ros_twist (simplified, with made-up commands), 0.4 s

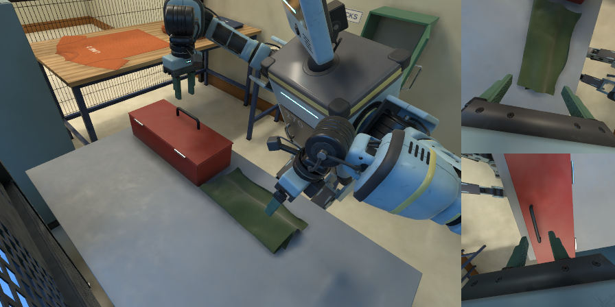R 466 -207 216, 0 0 -100, 96 29 0, 41. L 405 230 142, 5 -24 -97, -97 -26 1, 100. Base. Camera 740 483 610, -42 -62 -66, -86 51 7

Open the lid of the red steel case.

right_twist: {linear: {x: -0.011, y: 0.003, z: -0.069}, angular: {x: 0.00, y: 0.00, z: -0.01}}
right_gripper: {position: 0.038}
left_twist: {linear: {x: 0.000, y: 0.000, z: 0.000}, angular: {x: 0.00, y: 0.00, z: 0.00}}
left_gripper: {position: 0.100}
cmd_vel: {linear: {x: 0.000, y: 0.000}, angular: {z: 0.000}}
